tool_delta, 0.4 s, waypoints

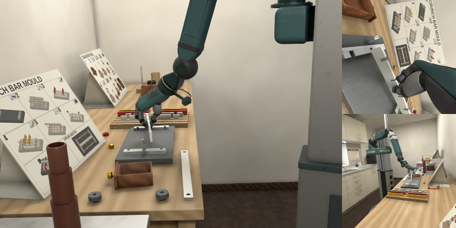R -89 330 1120, -7 88 46, -99 0 -15, 0, tips 15 40 125, 21 55 125, 4 55 126. Base. Camera 412, -1 26 97, 100 5 0

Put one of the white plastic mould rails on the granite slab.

R486485448497497498499t503522491i499487495m501491496 B500500500
